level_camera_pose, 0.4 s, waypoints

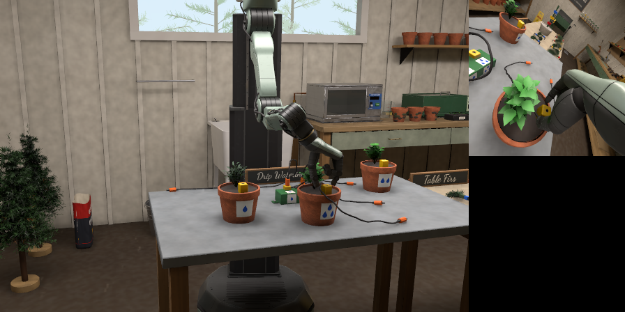R 308 392 1402, 3 100 1, 98 -3 18, 23, tips 20 27 149, 19 86 150, 8 52 89, -13 48 80. Base. Camera 543, 0 21 98, 100 0 0
R577598600503600501598497518023t500500500i500500500m500500500r500500500 B500500500

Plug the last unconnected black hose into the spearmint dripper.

R582591595506600497597494522023i500499500m500500501
